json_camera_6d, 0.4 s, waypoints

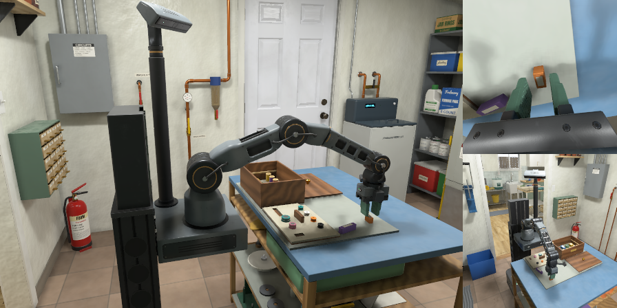R 510 210 1152, 1 97 26, 99 -4 13, 30. Base. Camera 561, -1 -96 -26
{"arm": {"position": [0.510, 0.210, 1.152], "rotation": [-0.135, -0.258, 0.957, 0.991, -0.041, 0.129], "gripper": 0.030}, "base": [0.000, 0.000, 0.000]}

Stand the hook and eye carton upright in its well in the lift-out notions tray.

{"arm": {"position": [0.510, 0.229, 1.157], "rotation": [-0.144, -0.258, 0.955, 0.990, -0.046, 0.137], "gripper": 0.030}, "base": [0.000, 0.000, 0.000]}
